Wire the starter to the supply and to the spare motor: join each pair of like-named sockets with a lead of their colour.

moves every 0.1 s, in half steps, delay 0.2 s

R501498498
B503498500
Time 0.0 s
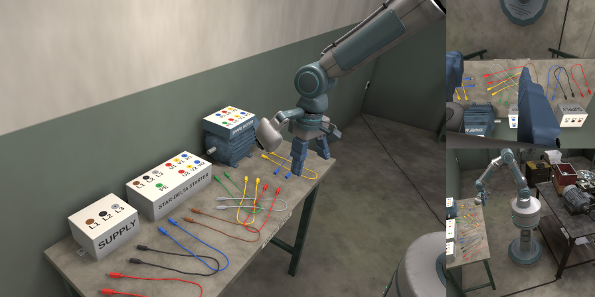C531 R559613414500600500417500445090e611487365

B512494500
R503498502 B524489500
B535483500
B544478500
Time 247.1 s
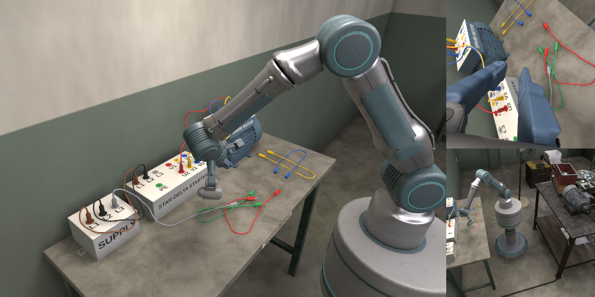C531 R517634454531568566509567427027e568527406

R603526538492476448500
R601532536491480447500
R598540534491482447500
R595548535488484448500
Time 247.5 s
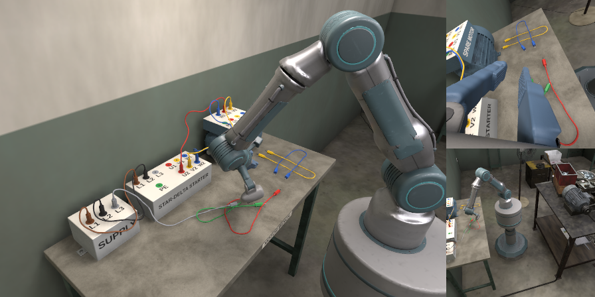C531 R539638462541558571547554430027e570526409

R587562529485486448500
R575578525483488447500
R553582518485490455500
R530576509487492469500
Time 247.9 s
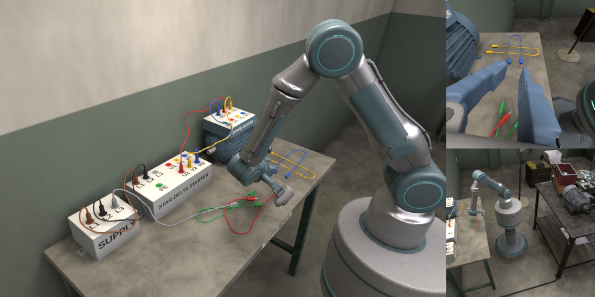C531 R559649469552547572571523433027e563532415

R516560501493494483500
R507538500
R504518501
R503506500
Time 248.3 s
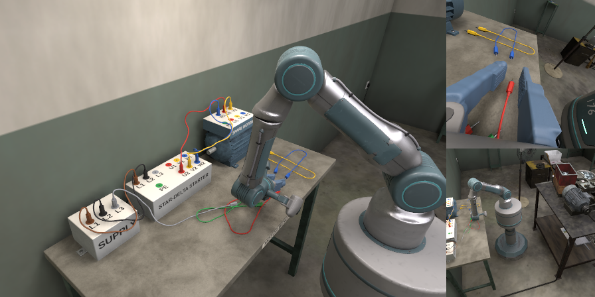C531 R566665471558539571578498437027e549548420

hold
hold
hold
hold
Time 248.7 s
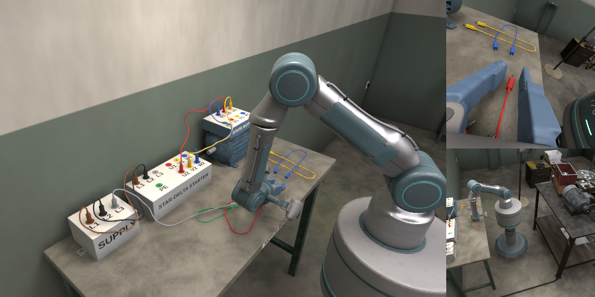C531 R566668471558539571578498437027e548551421

hold
hold
hold
R500498500
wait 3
R502504501500504500494
R499510504500508500500
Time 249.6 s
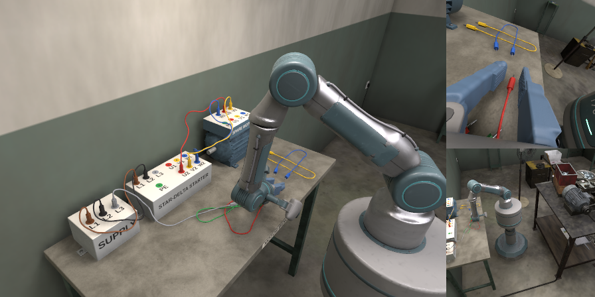C531 R566668472558539571578498437027e548551421

R499516504
R502520501
R503520500
R503518500
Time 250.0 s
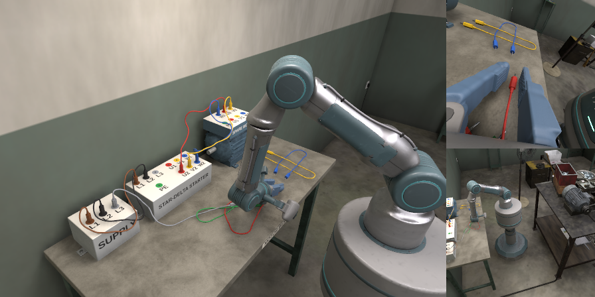C531 R565670472561539569575498434021e546553423

R503514500
R501510498
hold
hold
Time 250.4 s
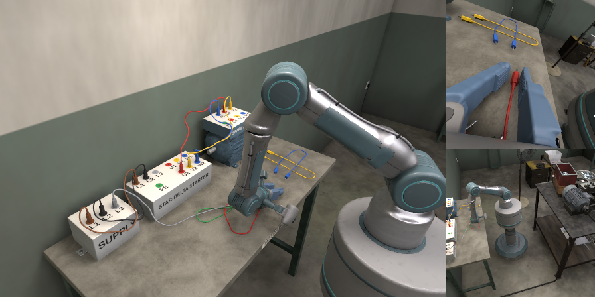C531 R566675472561539569576498435021e544557423

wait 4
R501500498499500502479
hold
hold
hold
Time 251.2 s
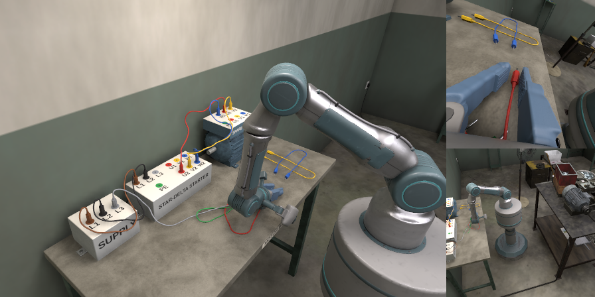C531 R566675472561538569576498435021e544558423

hold
hold
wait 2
R501496498
R501472498500502503500
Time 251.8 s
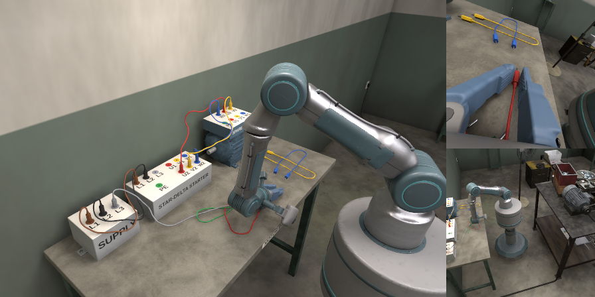C531 R566675472561539569576498435012e544557423

R500442497501506506500
R491410492502518518500
R481392485504530532500
R470392479507536539500
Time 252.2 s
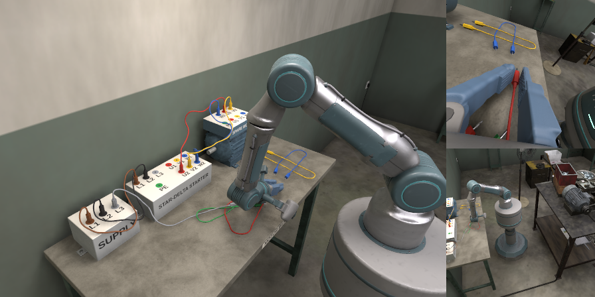C531 R565667472562541567574501432012e547552422

R463402477507538539500
R457412475506540541500
R457418475506540541500
R458422476506540541500
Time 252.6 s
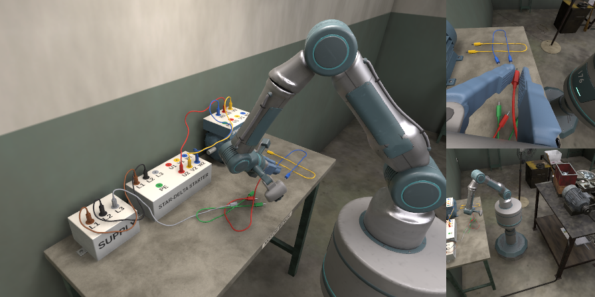C531 R558645467564556553550522416012e565532420

R458426476507538542500
R460428477507538542500
R460428477506538541500
R460428480505538542500
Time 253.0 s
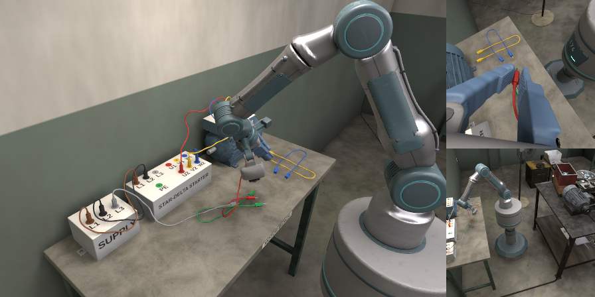C531 R548629462557573538514537408012e578521417

R464426482505538542500
R468424483505540542500
R468422483506540541500
R471420485507538542500
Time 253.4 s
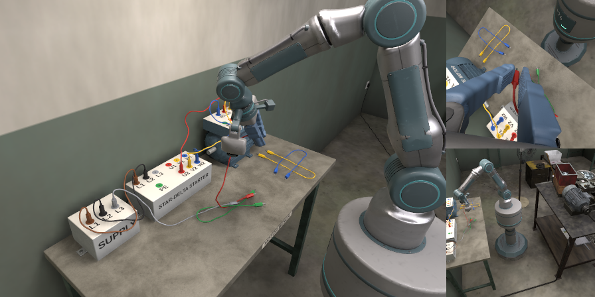C531 R539614458541587528476540411012e591515414

R473418486507538542500
R476414488505538542500
R479408492505538542500
R482402495506538541500
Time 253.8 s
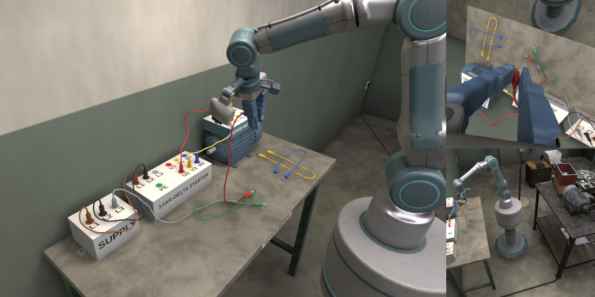C531 R532597455520595523440531426012e604510411

R485396494507538542500
R489390495506536541500
R492384497505534538500
R496398499504528529500
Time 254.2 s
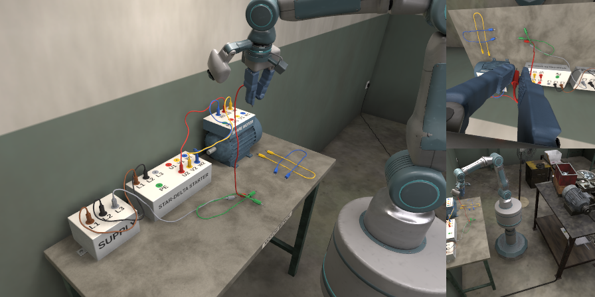C531 R528576453497597526415511448012e617507406

R497418500503518519500
R500446500503508509500
R503468500
R503486500
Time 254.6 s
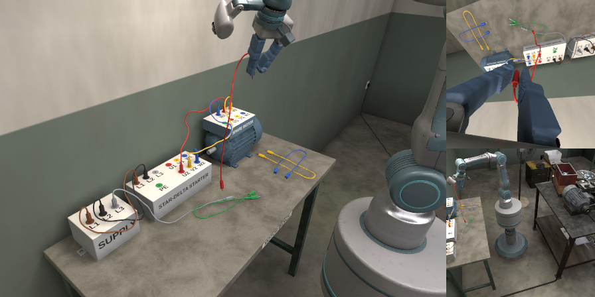C531 R527556453483594530407495464012e626506403

hold
hold
hold
hold
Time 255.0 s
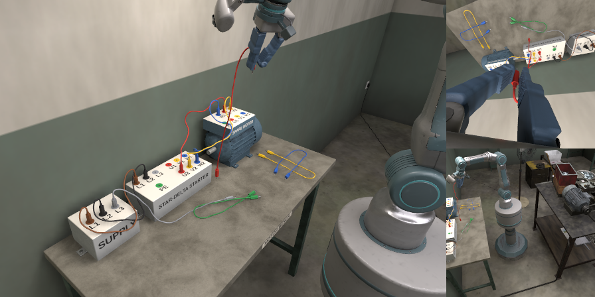C531 R527554454483594531407495464012e626506403

hold
hold
hold
hold
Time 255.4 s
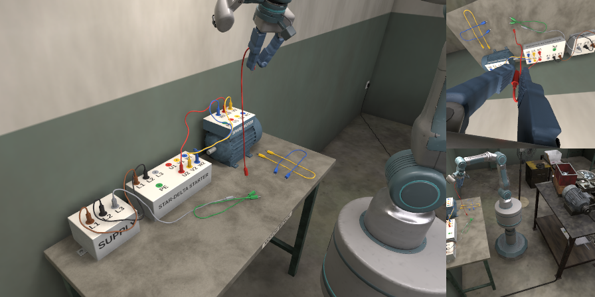C531 R527554453483594531407495464012e626506403

hold
hold
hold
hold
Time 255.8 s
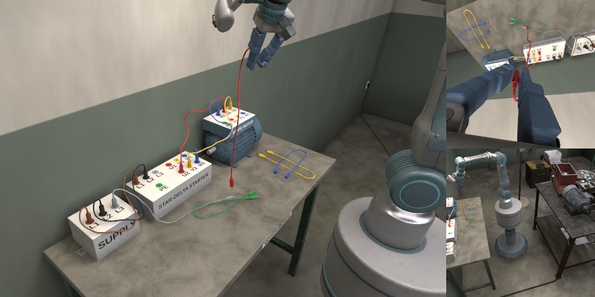C531 R527554453483594531407495464012e626506403

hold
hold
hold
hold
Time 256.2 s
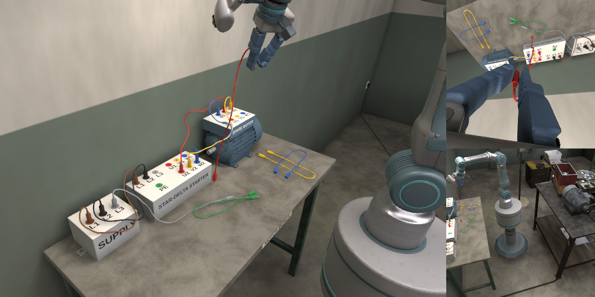C531 R527554453483594531407495464012e626506403

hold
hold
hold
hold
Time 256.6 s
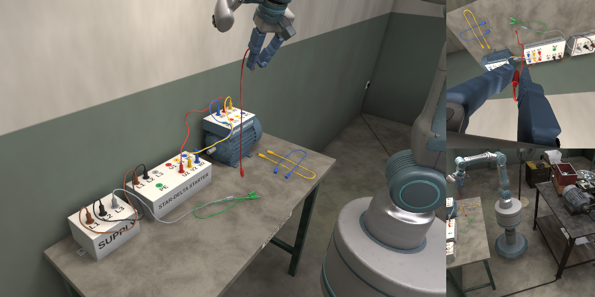C531 R527554453483594531407495464012e626506403

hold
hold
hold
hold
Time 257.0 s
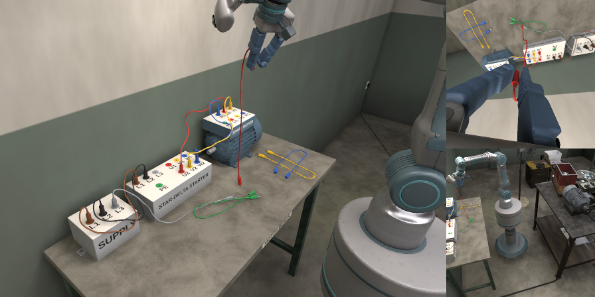C531 R527554453483594531407495464012e626506403

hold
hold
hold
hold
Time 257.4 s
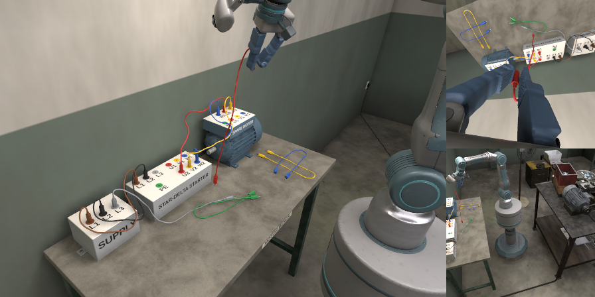C531 R527554453483594531407495464012e626506403

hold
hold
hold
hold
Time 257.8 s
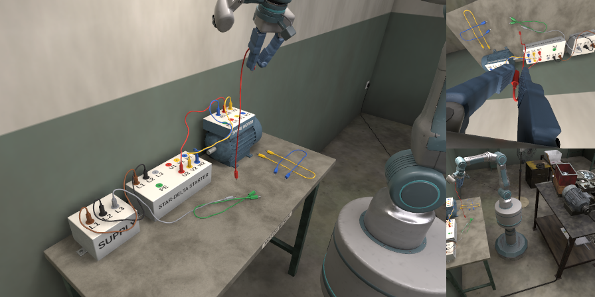C531 R527554453483594531407495464012e626506403

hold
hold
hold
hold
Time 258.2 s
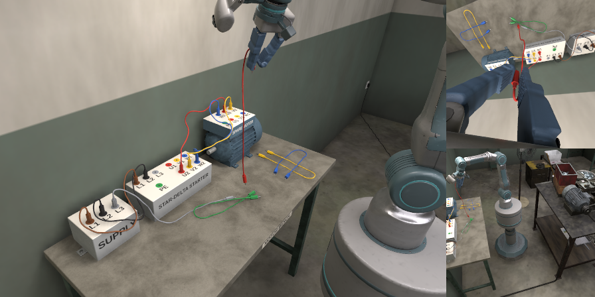C531 R527554453483594531407495464012e626506403

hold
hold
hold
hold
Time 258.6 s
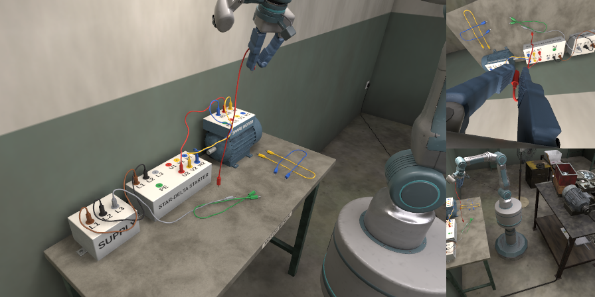C531 R527554453483594531407495464012e626506403

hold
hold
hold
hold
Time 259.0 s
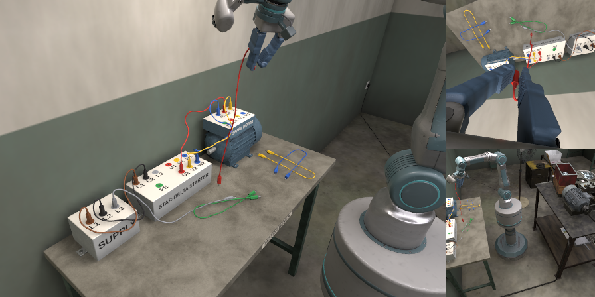C531 R527554453483594531407495464012e626506403

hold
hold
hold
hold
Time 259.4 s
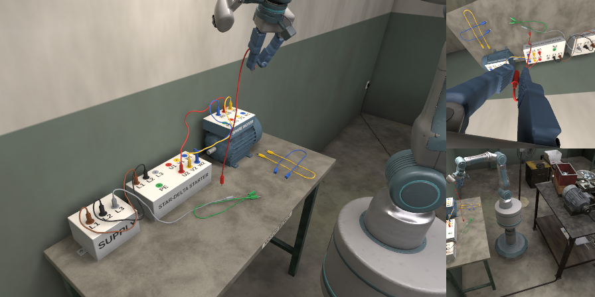C531 R527554453483594531407495464012e626506403

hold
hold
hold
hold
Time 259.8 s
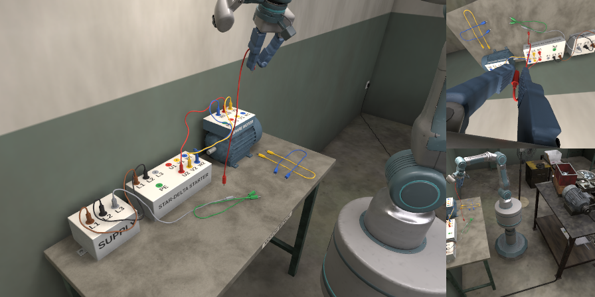C531 R527554453483594531407495464012e626506403

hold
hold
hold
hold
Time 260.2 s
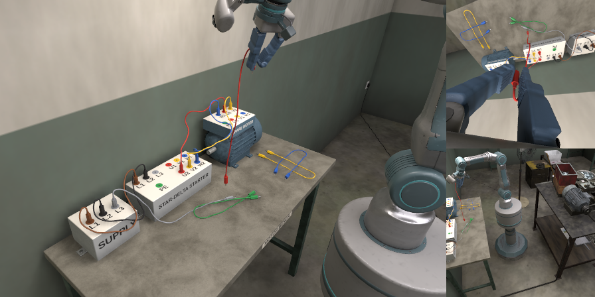C531 R527554453483594531407495464012e626506403

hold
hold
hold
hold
